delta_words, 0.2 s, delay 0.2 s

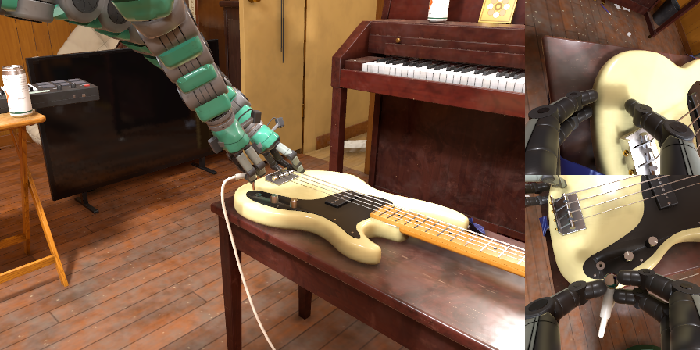R -28 394 987, 39 89 23, 51 0 -86, 8, tips 0 -15 130, 12 13 130, -12 7 130. L 83 461 1195, 70 70 -12, 36 -49 -79, 35, tips 0 24 146, 12 -26 146, -12 -32 147. Camera 1001, 0 37 93, 100 1 0

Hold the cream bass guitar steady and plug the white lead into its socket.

R left 16 down 7 away 15 tipaway 0 close 8t500514491i500489495m500492496 L down 4 tipaway 0 close 35t500470486i500522493m500524493
